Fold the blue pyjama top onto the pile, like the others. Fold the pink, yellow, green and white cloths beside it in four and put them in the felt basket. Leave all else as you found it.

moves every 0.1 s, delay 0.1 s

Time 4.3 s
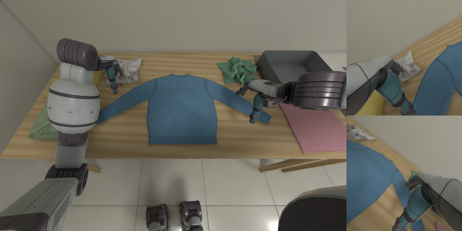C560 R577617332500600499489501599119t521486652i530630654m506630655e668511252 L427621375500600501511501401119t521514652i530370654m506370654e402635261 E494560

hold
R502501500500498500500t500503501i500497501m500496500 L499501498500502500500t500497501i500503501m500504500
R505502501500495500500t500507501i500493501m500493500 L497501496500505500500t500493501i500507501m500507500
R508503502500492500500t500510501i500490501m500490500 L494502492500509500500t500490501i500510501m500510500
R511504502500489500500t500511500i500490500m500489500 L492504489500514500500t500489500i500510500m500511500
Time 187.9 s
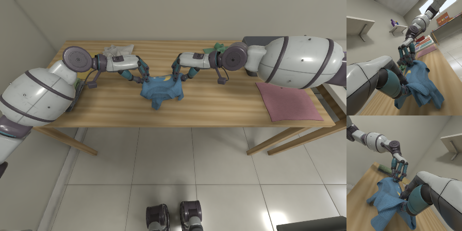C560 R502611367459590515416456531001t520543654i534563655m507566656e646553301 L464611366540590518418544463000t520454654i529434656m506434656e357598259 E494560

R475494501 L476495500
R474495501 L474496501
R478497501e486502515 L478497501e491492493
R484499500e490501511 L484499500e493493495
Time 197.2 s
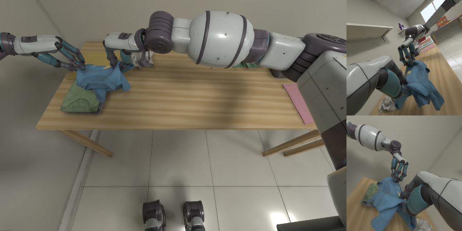C560 R440592365459590515415456531001t520543654i534563655m507566656e599561334 L402592363540590518418544463000t520454654i529434656m506434656e340579240 E494560

B504520500
B503515500
B502509500
hold
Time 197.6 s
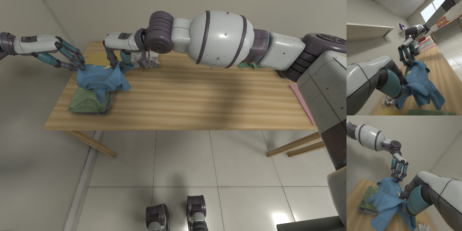C560 R440592365459590515415456531001t520543654i534563655m507566656e599561334 L402592363540590518418544463000t520454654i529434656m506434656e340579240 E494560

hold
hold
hold
hold
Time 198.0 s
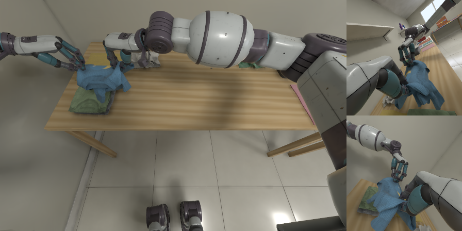C560 R440591365459590515415456531001t520543654i534563655m507566656e598561334 L402592363540590518418544463000t520454654i529434656m506434656e339579240 E494560

hold
hold
hold
hold
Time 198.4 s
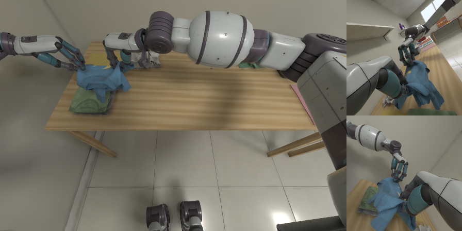C560 R440592365459590515415456531001t520543654i534563655m507566656e599561334 L402592363540590518418544463000t520454654i529434656m506434656e340579240 E494560

hold
hold
hold
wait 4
R494500500 L494500500
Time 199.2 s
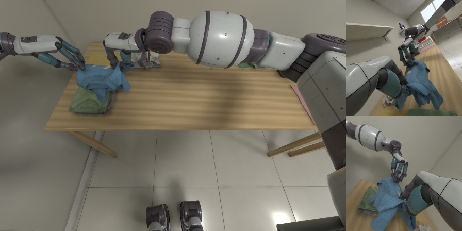C560 R440592365459590515415456531001t520543654i534563655m507566656e598561334 L402592363540590518418544463000t520454654i529434656m506434656e340579240 E494560

R488501501 L488501501
R480502502 L480502502
R475503504 L474503503
R473503503 L472502503
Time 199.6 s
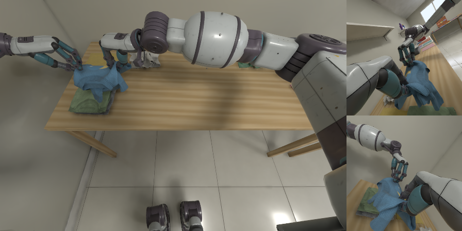C560 R435592365459590515415456531001t520543654i534563655m507566656e594562336 L397592363540590518418544463000t520454654i529434656m506434656e339579240 E494560

R473503503 L472503503
R473503503e474502507 L473503503
R473503503 L473502503
R473502503 L473502503e499495503
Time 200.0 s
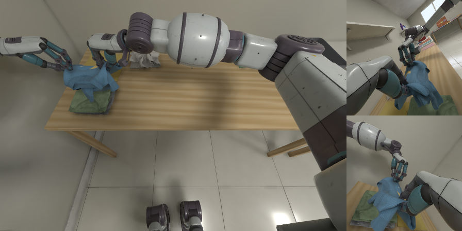C560 R424593367459590515415457531001t520543654i534563655m507566656e582564339 L385593365540590518418544463000t520454654i529434656m506434656e340578240 E494560

R473502503 L473503503
R473502503 L472502503
R474503503 L474503502
R479502502 L479502502
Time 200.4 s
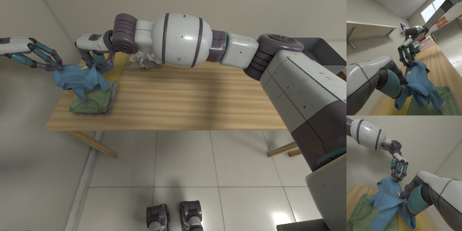C560 R412595368459590515415457531001t520543654i534563655m507566656e571565341 L374595366540590518418544463000t520454654i529434656m506434656e340577242 E494560

R485501501 L485501502
R493500501 L492500501
hold
R501499500
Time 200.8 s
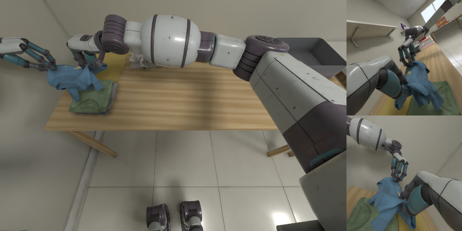C560 R405595368459590515415457531001t520543654i534563655m507566656e564566342 L367595367540590518418544463000t520454654i529434656m506434656e340577244 E494560

hold
hold
hold
hold
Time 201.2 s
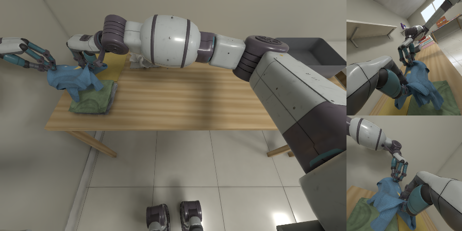C560 R405595369459590515415456531001t520543654i534563655m507566656e564566342 L367595367540590518418544463000t520454654i529434656m506434656e340577244 E494560

hold
hold
E504499
E524496
E555491
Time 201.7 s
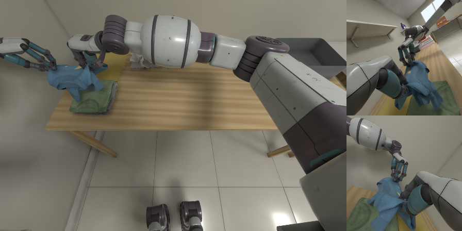C560 R406595369459590516416456531001t520543654i534563655m507566656e565567341 L368596368540590517418544464000t520454654i529434656m506434656e340577245 E494560

E586486
E603483
E599483
E575487
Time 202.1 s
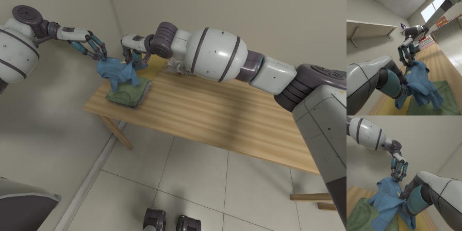C556 R457596392467590529431456558001t520543654i534563655m507566656e596567312 L420596404544590503410544494000t520454654i529434656m506434656e353578298 E514556

hold
hold
hold
hold
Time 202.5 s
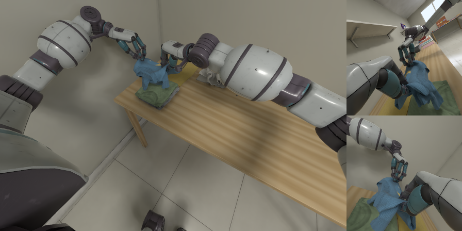C554 R489597397473590535444456571001t520543654i534563655m507566656e610568290 L455597415543590494411544512000t520454654i529434656m506434656e368579325 E526554

hold
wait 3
Le507513500
Le514524500
Le518527500
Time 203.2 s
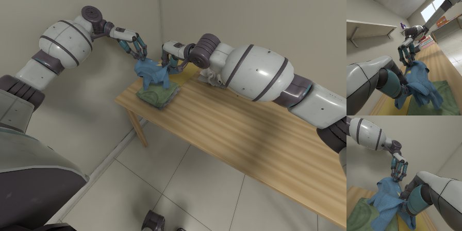C554 R490597397473590535445456571001t520543654i534563655m507566656e610568290 L456597416543590494411544512000t520454654i529434656m506434656e369580325 E526554

Le519525501
Le521525501
Le523525502
L500499500e524523502
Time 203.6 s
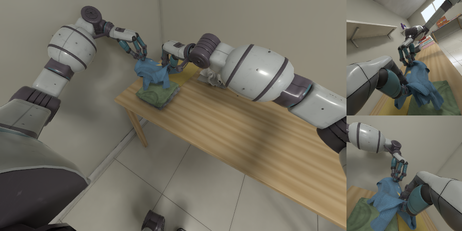C554 R490597397473590535445456571001t520543654i534563655m507566656e610568290 L456597416544590494411544512000t520454654i529434656m506434656e377592326 E526554

Le519516502
L500500500
hold
hold
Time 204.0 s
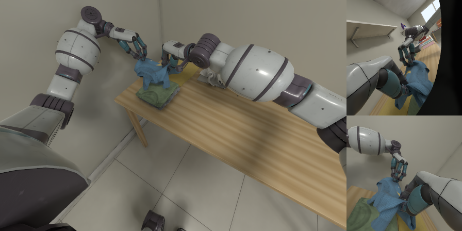C554 R490596397473590535445456571001t520543654i534563655m507566656e610568290 L456597416544590494411544512000t520454654i529434656m506434656e385599326 E526554

hold
hold
hold
hold
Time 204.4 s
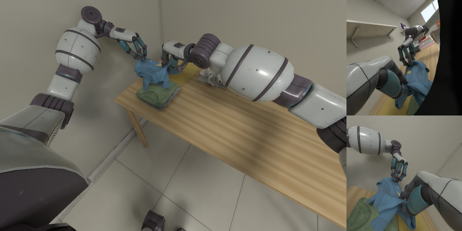C554 R490597397473590535445456571001t520543654i534563655m507566656e610568290 L456597416543590494411544512000t520454654i529434656m506434656e385599326 E526554

hold
hold
hold
hold
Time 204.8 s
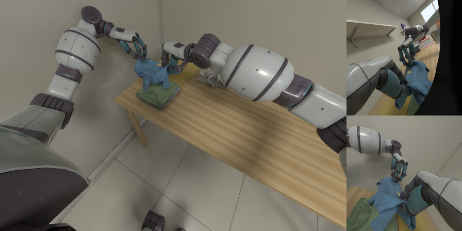C554 R490597397473590535445456571001t520543654i534563655m507566656e610568290 L456597416543590494411544512000t520454654i529434656m506434656e385599326 E526554

R501503500 L501503500
R502507501 L502507501
R503512501 L503512501
R503514501e502504497 L503514501
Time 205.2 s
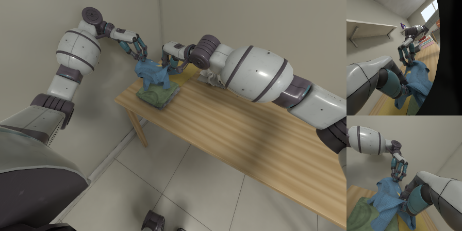C554 R490598397473590535444456571001t520543654i534563655m507566656e610569290 L456598416543590494411544512000t520454654i529434656m506434656e385599326 E526554

R502515500 L502515500
R501512499 L500513499
R498511496 L497511496
R496510493 L495509494
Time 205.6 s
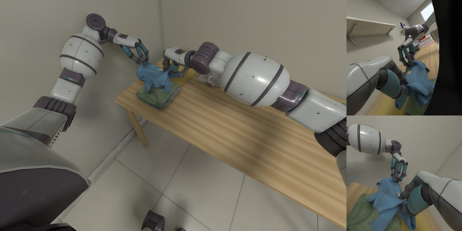C554 R491604397473590535445456571001t520543654i534563655m507566656e610571289 L457604416543590494411544512000t520454654i529434656m506434656e386601325 E526554

R494509490 L494508491
R492508488 L492508488
R491508487 L491507487
R492507487 L492507487
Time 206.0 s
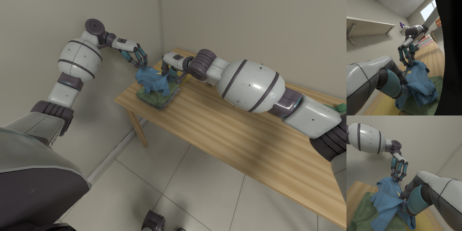C554 R488608393473590535445456571001t520543654i534563655m507566656e610576287 L455608412543590494411544512000t520454654i529434656m506434656e383604321 E526554

R492506487501499499500 L493506487501500499500
R492506487502499499500 L493507487502500499500
R493506488502500499500 L492506488502500498500
R493506487502500499500 L493506488502500498500
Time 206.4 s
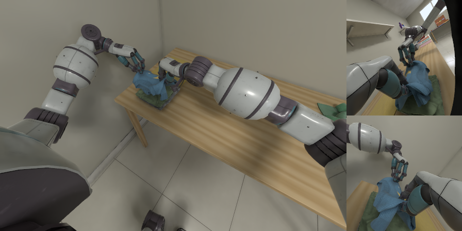C554 R485611388474590536444455570001t520543654i534563655m507566656e609581285 L451611407544590496411544513000t520454654i529434656m506434656e378606314 E526554

R492506488502500498500e498510496 L493505488502501499500
R492505488502500498500e498509496 L493504488502501499500
R494504490502500499500e499508497 L494504490
R496503492e500506497 L495503492501500499500
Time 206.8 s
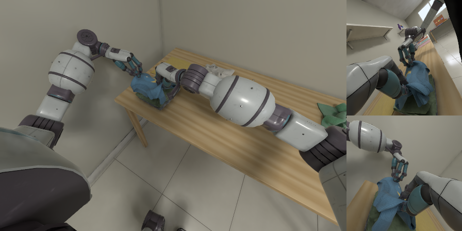C554 R482613383476589539443455568001t520543654i534563655m507566656e608586283 L448613402546589499412546514000t520454654i529434656m506434656e375609308 E526554

R498502495
hold
R500500500
L500500500
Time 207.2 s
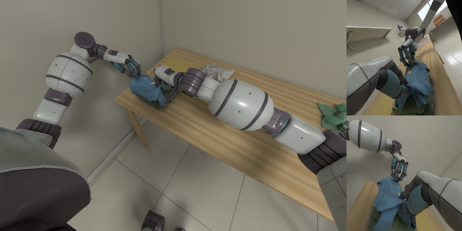C554 R481614381476588540443454568001t520543654i534563655m507566656e608588282 L447614400547588500413546515000t520454654i529434656m506434656e374610306 E526554

hold
hold
L500500499
hold
L500500499
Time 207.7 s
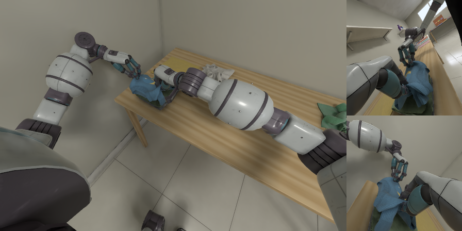C554 R481614381476589540443454568001t520543654i534563655m507566656e608588282 L447614399547588499413546515000t520454654i529434656m506434656e374610306 E526554

hold
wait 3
R498501496502500499500 L498501497501500499500
R496503493503500498500 L496502493502500499500
R494505490504500498500 L494504490504500498500
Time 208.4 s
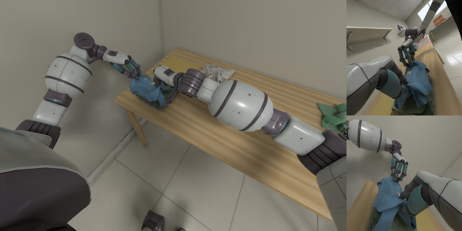C554 R480614380476588541443453567001t520543654i534563655m507566656e608588282 L447614398547588500413547515000t520454654i529434656m506434656e373610305 E526554

R493504489505500497500 L493504489505500497500
R495506491505500497500 L495506492505500497500
R497505496505500497500 L498506496505500497500
R499507499505500496500 L499507499505500497500
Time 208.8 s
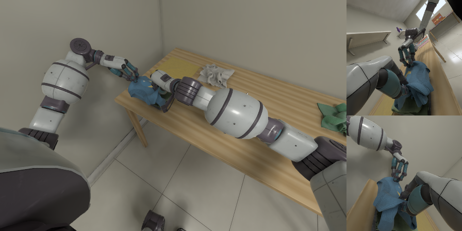C554 R478616376480586547441451564001t520543654i534563655m507566656e606594280 L445616395551586507415549519000t520454654i529434656m506434656e372614299 E526554

R500507500505500496500 L500506500505500497500
R500506501506500497500 L500506501505500497500
R501505501506500497500 L500505501505500497500
R501506501505500497500 L501505501505500497500
